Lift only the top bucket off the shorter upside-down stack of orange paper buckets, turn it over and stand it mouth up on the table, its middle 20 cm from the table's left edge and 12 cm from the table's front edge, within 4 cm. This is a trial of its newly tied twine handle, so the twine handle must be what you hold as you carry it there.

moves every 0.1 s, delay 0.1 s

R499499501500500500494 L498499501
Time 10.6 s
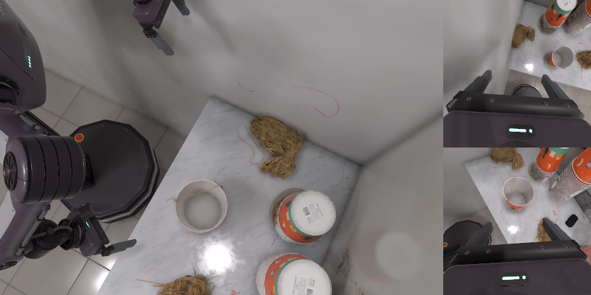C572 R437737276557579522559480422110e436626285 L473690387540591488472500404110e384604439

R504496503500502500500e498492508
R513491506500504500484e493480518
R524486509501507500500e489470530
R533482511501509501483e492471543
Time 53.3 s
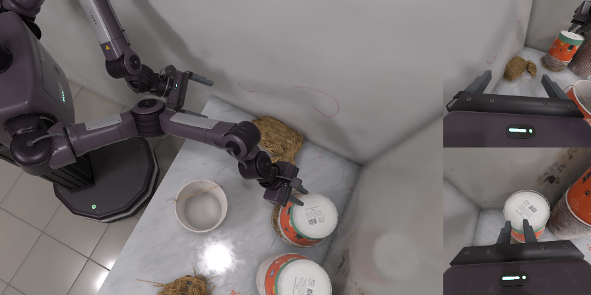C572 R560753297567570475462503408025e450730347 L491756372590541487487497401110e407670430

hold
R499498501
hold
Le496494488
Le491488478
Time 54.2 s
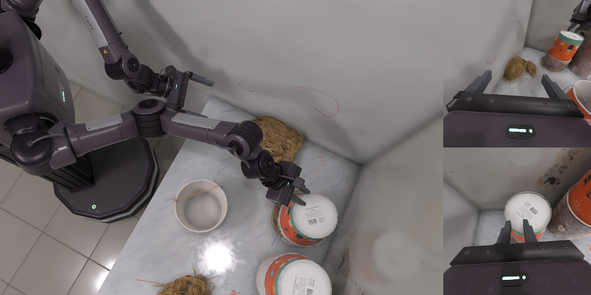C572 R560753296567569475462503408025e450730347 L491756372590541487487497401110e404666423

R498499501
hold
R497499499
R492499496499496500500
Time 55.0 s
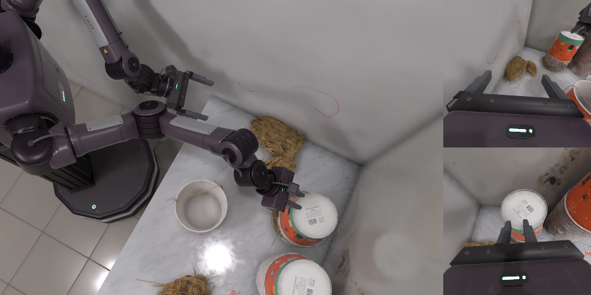C572 R554753292569571484476502403025e451732345 L491756372590541487487497401110e404666423

R478502485499484502500
R478505485499484503500
R479511485499484503500
R482523487500486503500
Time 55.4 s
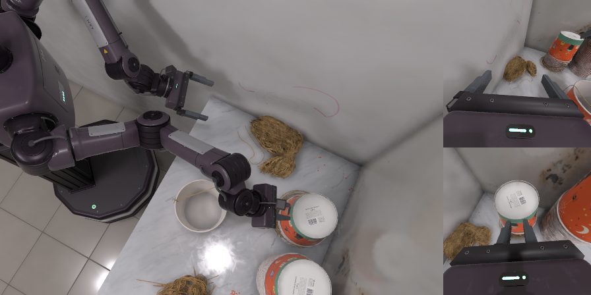C572 R545756285568573500501500400025e453735336 L491756372590541487487497401110e404666423

R485534489500488503500
R489541491500491502500
R493543493500493502500
R497544497500495501500 L498499501
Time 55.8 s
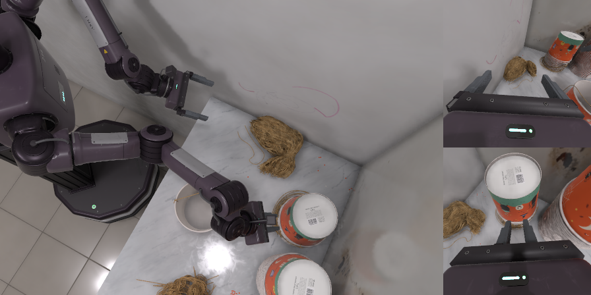C572 R540772280565576511517500402025e452742331 L491756372590541487487497401110e404666423

R500542498499497501500
R503535500499498501500
R505528501
R505521501
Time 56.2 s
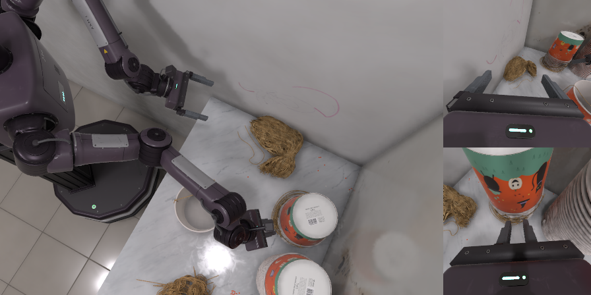C572 R541791279562577514523500403025e451745332 L491756372590541487487497401110e404666423

R503514502
R501506501
hold
hold
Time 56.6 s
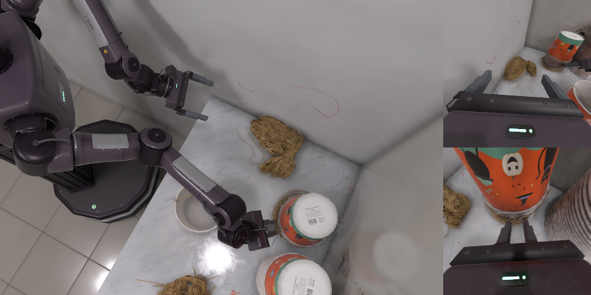C572 R543796279563577514522500402025e450745332 L491756372590541487487497401110e404666423

hold
R501498501500499500500
R504499501500498500500
R505499500500498499500
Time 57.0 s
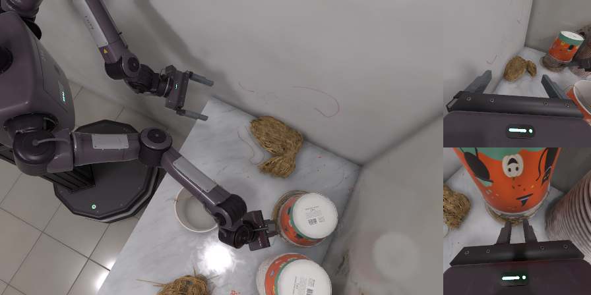C572 R544796279562577515524500403025e451745331 L491756372590541487487497401110e404666423

R505499500500498499500
R504498501
R503498501
R501499501
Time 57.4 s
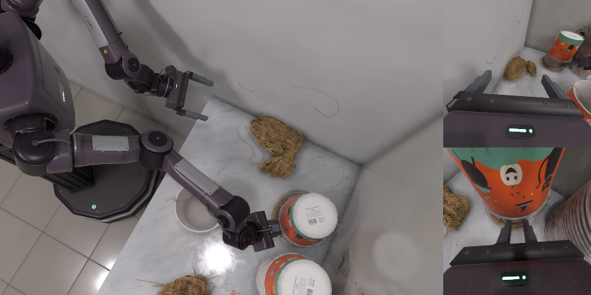C572 R547796279563576516525500403025e452744329 L491756372590541487487497401110e404666423

R500500501
R499501501
hold
R499500500498500500500
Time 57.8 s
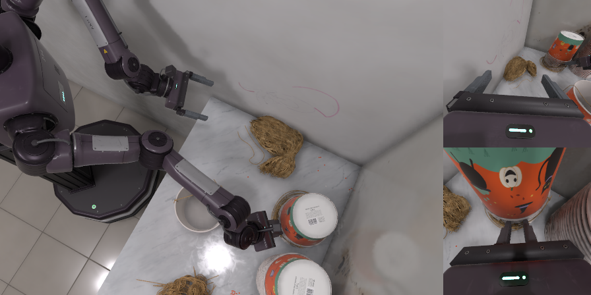C572 R547796279563576516525500403025e452743329 L491756372590541487487497401110e404666423

R499500500496500499500
R499500500494500499500
R499500501494500499500
R499499501494500498500
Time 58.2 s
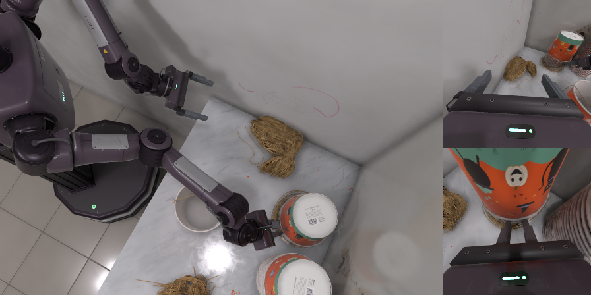C572 R547796279564576511525492404025e451745332 L491756372590541487487497401110e404666423

R499499501493500498500
R500499501494500499500
R500499501495500499500
hold
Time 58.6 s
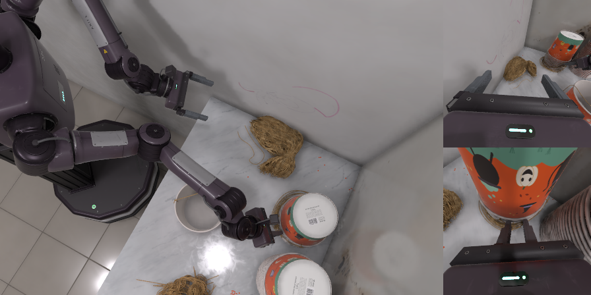C572 R547796279566575504525483405025e449746336 L491756372590541487487497401110e404666423

hold
hold
hold
R499499501504500501500
R499499501509500503500
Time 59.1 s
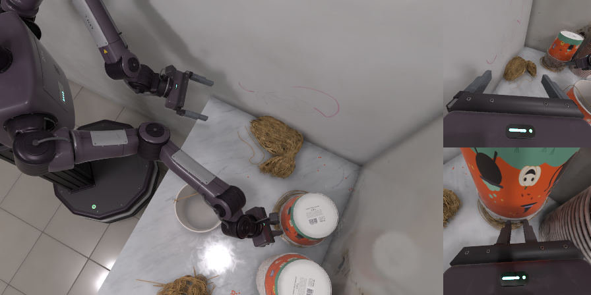C572 R547796279565576505525485404025e449746335 L491756372590541487487497401110e404666423

R499499501511500503500
R499499501510500502500
R499499501506500501500
R500499501
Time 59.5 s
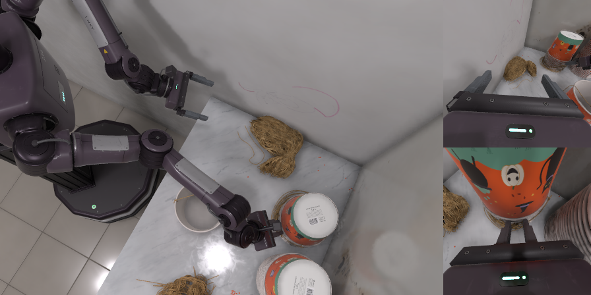C572 R547796279562576516525500403025e452743329 L491756372590541487487497401110e404666423

R500500501
R500501501
R500501501
R501502501
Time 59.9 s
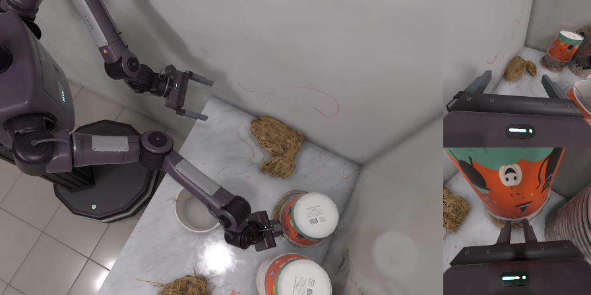C572 R548796280563576516525500403025e452743328 L491756372590541487487497401110e404666423

R501503501
R501504501
hold
hold
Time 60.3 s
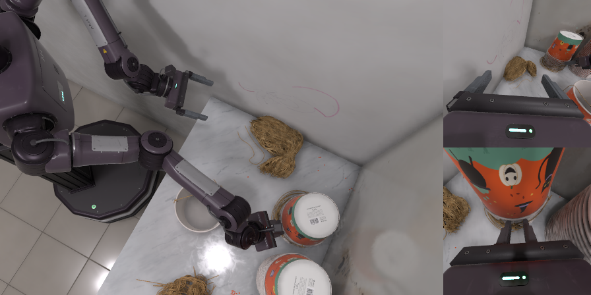C572 R548796280563576516526500403025e452743328 L491756372590541487487497401110e404666423

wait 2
R500505502
R500506502
R501507502498500501500
R501507502497500501500
R501507502495500500500
R501502501494500499500
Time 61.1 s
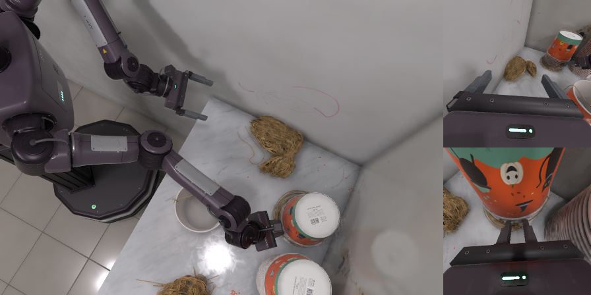C572 R549799280563576514526496403025e452744329 L491756372590541487487497401110e404666423

R498497501494500499500 L498498501500500500500
R497496501494500498500
R498497500494500498500 L497498501
R499498500495500499500
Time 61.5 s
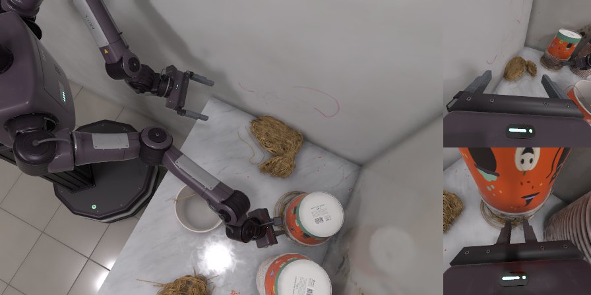C572 R549798280565576508526488404025e450745334 L491756372590541487487497401110e404666423

R499498500495500499500
R499498500495500499500
hold
hold
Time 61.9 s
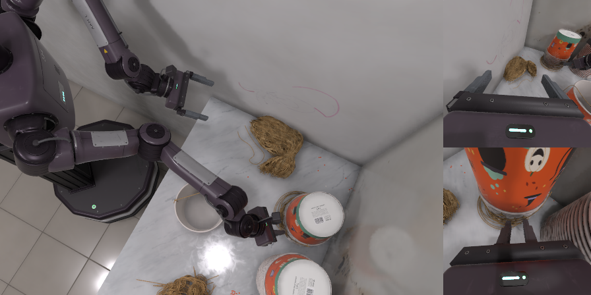C572 R549798280566575502526481405025e449746336 L491756372590541487487497401110e404666423

hold
hold
Re504491500
Re509478500
R499498501e511471499
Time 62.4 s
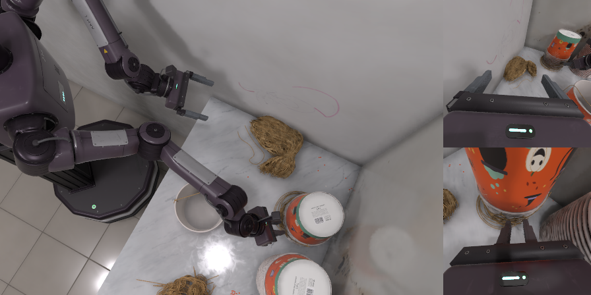C572 R549798280566575502525481405025e451741336 L491756372590541487487497401110e404666423

Re510471497
R498498501500500500500e509471495 L498499500
Re508471493
Re507471490
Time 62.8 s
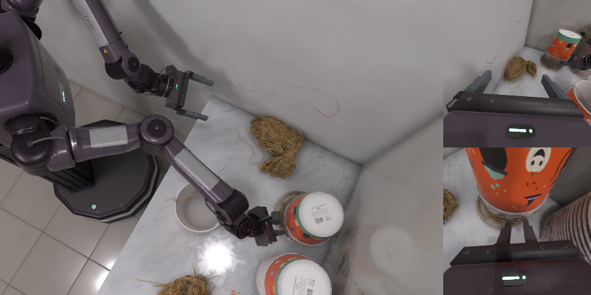C572 R549798280566575502525481405025e455728335 L491756372590541487487497401110e404666423

Re506472488
Re506473487
Re504474484
Re503474481
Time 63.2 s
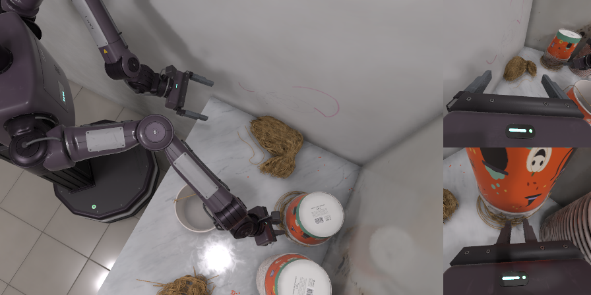C572 R549798280566575502525481405025e457715330 L491756372590541487487497401110e404666423

Re501476480
Re500478478
Re499479476
R499498501e499485479
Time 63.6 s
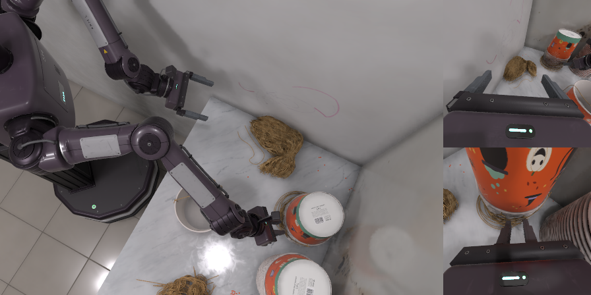C572 R549798280566575502525481405025e457704322 L491756372590541487487497401110e404666423

Re499494488
hold
hold
hold
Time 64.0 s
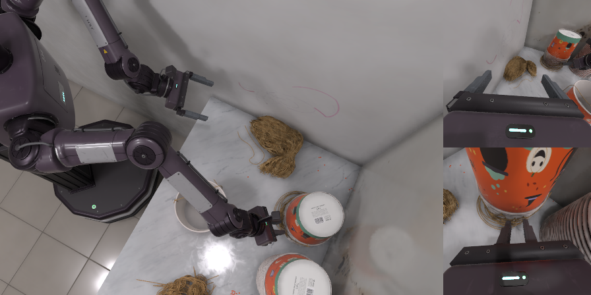C572 R549798280566575502525481405025e456701319 L491756372590541487487497401110e404666423

R498499501
R493496502504503500500e500501503
R488493504508506501500e500498505
R485491507510508502500e499495507
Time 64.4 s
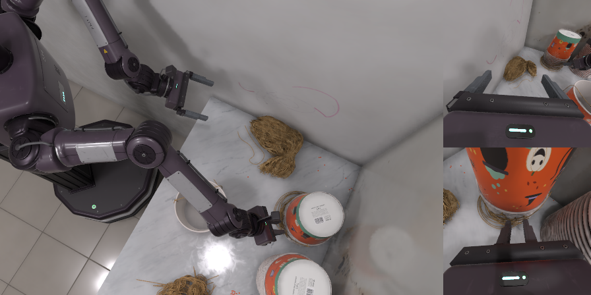C572 R547797280566575503522485404025e456700321 L491756372590541487487497401110e404666423

R485491510510511502500e498494513
R490492514508515501500e497497525
R495494517505517500500e496502534
R499497519502518500500e494507539
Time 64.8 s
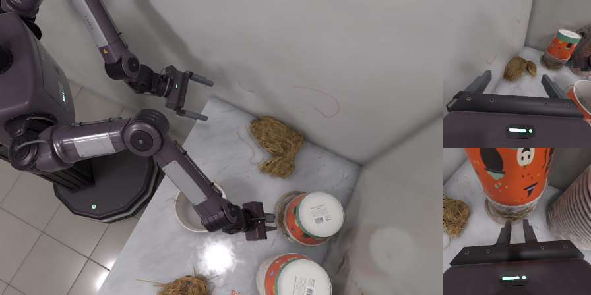C572 R542794285564576501503499400025e454697332 L491756372590541487487497401110e404666423

R502498519500518500500e493513540
R503499518500518500500e492515536
R505500517500518500500e493513526
R509502514500517500500
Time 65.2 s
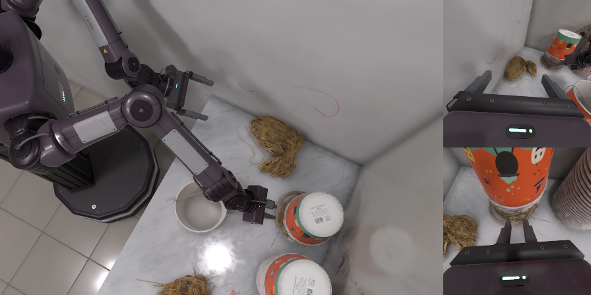C572 R544794294562577482472500404025e450702348 L491756372590541487487497401110e404666423

R511503511500515500500
R511503509500512500500
R510502506499510499500
R509501501
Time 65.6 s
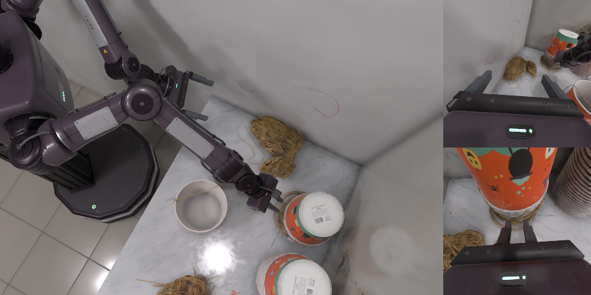C572 R549796298557577471456500410025e450705349 L491756372590541487487497401110e404666423

R508500497500501500500
R507499495
R506499496
R506499496e503511494
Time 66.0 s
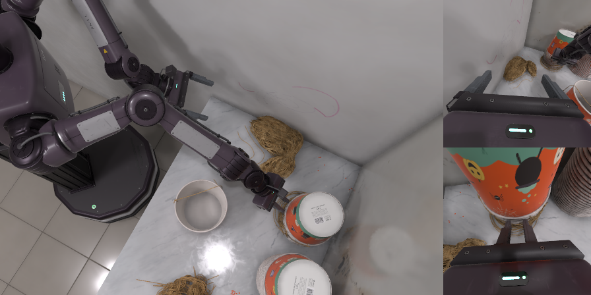C572 R554796296557577469453500412025e452707345 L491756372590541487487497401110e404666423

R506498496e504512493
R506499497e504509491
R506499496
R505499497
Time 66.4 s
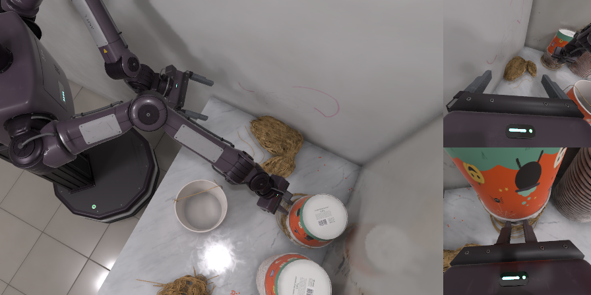C572 R557796295557576469453500412025e453710343 L491756372590541487487497401110e404666423

R504499497
R503499498
R503499499
R503499499
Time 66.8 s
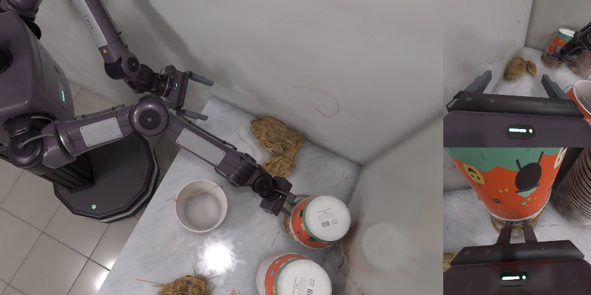C572 R558796294556577470453500412025e454711341 L491756372590541487487497401110e404666423

hold
hold
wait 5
R504499498499500499500
R505499497498500500500
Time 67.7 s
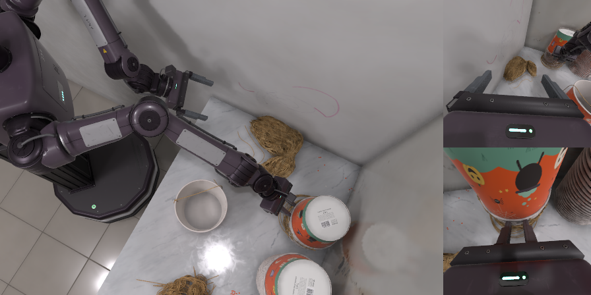C572 R558796294556577469452499412025e454711341 L491756372590541487487497401110e404666423

R505499497496499501500
R505499497495499501500
R505499497494500502500
R505499497494500502500
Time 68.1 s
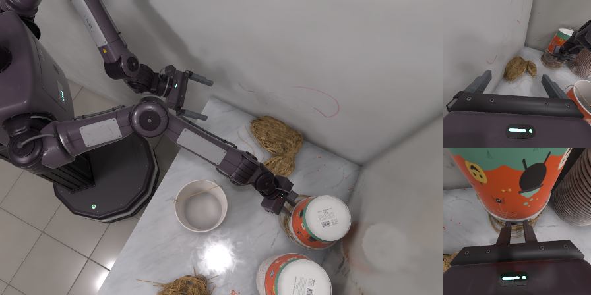C572 R558796294553577465453492412025e454713341 L490756373590541487487497401110e404666423

R504500497495500501500
R504500497495500501500
L500500500
R504500497
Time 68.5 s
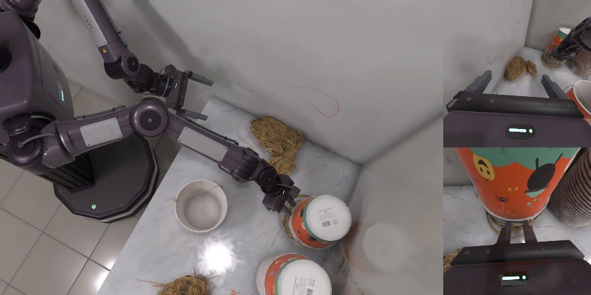C572 R558795294551576460453486413025e454714341 L490756373590541487487497401110e404666423

hold
hold
hold
hold
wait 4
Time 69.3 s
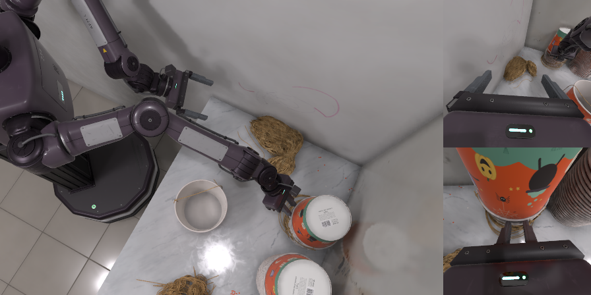C572 R558795294551576460453486413025e454714341 L491756373590541487487497401110e404666423

hold
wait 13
R503501498501500498500
R502501498504500497500
R500501499505500496500
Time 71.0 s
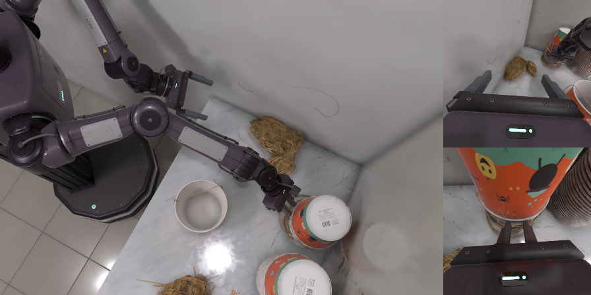C572 R558796294552576462453488412024e454713341 L491756373590541487487497401110e404666423

R499501500505500496500
R498501501505500496500
R496501502505500497500
R495501502
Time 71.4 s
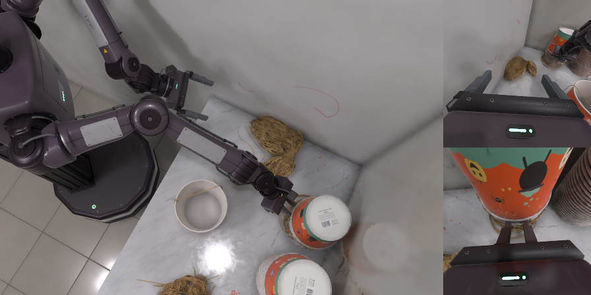C572 R558796294556576468453498412025e454711342 L491756372590541487487497401110e404666423

R495500502
R495498503
R494496504
R496490507500500499500
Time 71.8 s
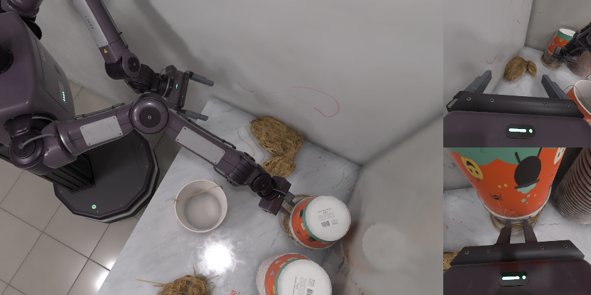C572 R556796294557577469453499412025e453710344 L491756372590541487487497401110e404666423

R498483510499499498497
R501474513499499497500
R503466515498499497500
R508458515497499496500
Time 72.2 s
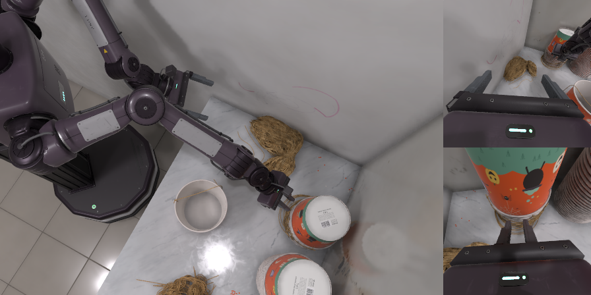C572 R557788299560574469454500411025e450704350 L491756372590541487487497401110e404666423

R513454514497498494500
R516452512497498493500
R517452510497499493500
R522454507497499493500
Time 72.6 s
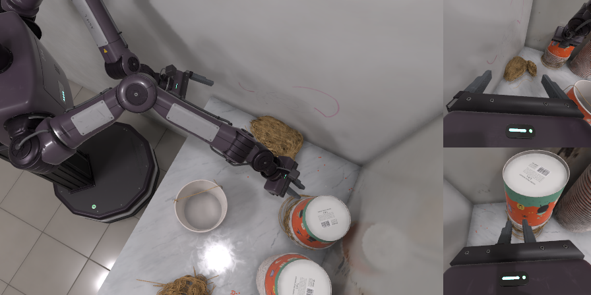C572 R563767305567567467456500410022e447698353 L491756372590541487487497401110e404666423

R526460501497498492500
R528474490498498491500
R528490483500499492500
R524498482500499493500
